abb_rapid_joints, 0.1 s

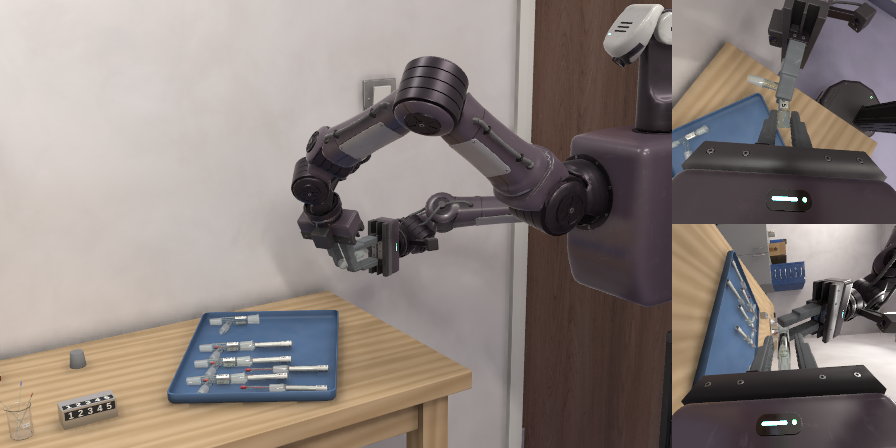R joints 66 -19 -70 39 -39 43 128, 449 372 149, -34 94 0, 0 0 100, 30. L joints 9 129 -28 111 -26 47 -111, 429 404 155, 26 -45 -85, -87 -50 0, 18. Torso joints 639. Camera -916 1176 633, 84 -47 -25, -50 -87 -3
T_ROB_R: MoveAbsJ [66.0,-18.7,-70.4,39.2,-39.3,43.1,127.6], vmax, fine, tool0;
T_ROB_R: g_MoveTo 29.8;
T_ROB_L: MoveAbsJ [8.8,129.4,-27.6,111.5,-25.9,47.5,-111.3], vmax, fine, tool0;
T_ROB_L: g_MoveTo 18.4;
Set_torso [639.0];

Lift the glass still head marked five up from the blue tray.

T_ROB_R: g_MoveTo 0.0;
T_ROB_L: g_MoveTo 0.0;
